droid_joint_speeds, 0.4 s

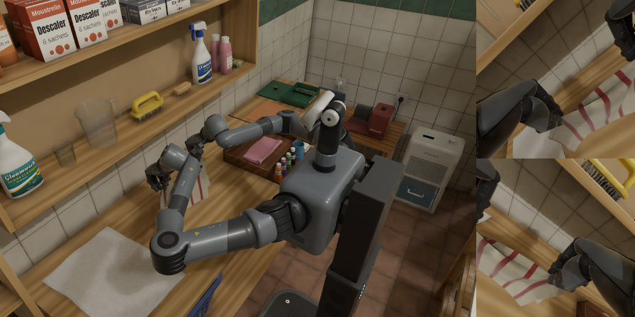R joints 67 39 -57 112 43 -96 77, 580 0 1064, 0 0 -100, 100 -2 0, 0, tips 17 37 124, 24 50 125, 6 47 124, -14 43 56. L joints 62 78 -57 126 59 -73 66, 577 190 1063, -1 1 -100, -100 1 1, 0, tips 16 -38 124, 24 -49 125, 6 -50 125, -13 -47 121. Torso joints 663. Base. Camera -228 816 1969, 46 -63 -62, -81 -59 0

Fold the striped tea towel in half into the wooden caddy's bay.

[-0.15, 0.50, 0.33, 0.23, 0.26, 0.06, -0.29, 1.00, 0.000, 0.000, 0.000, 0.000, 0.000, 0.000, 0.000, 0.000, 0.000, 0.000, 0.000, 0.000, 0.35, -0.58, -0.06, -0.19, -0.05, -0.44, 0.24, 0.99, 0.000, 0.000, 0.000, 0.000, 0.000, 0.000, 0.000, 0.000, 0.000, 0.000, 0.000, 0.000, 0.001, 0.000, 0.000, 0.000]
